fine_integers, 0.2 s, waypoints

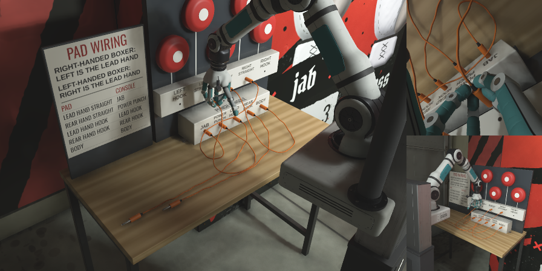R 635 -65 184, 5 -1 -100, 98 -20 5, 89, tips 0 -119 127, 11 -4 147, 13 14 146, -13 15 148, -12 -4 147. Base. Camera -245 955 942, 56 -61 -56, -73 -68 1
63511,-6543,18440,23994,19650,501,8875,0,-11866,12702,1140,-398,14667,1284,1366,14643,-1293,1488,14789,-1195,-375,14650,0,0,0

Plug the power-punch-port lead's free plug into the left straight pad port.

63712,-6729,18453,23917,19703,570,7324,0,-11874,12693,1200,-408,14650,-37,1322,14206,45,1306,14332,-1248,-394,14631,-37,9,1
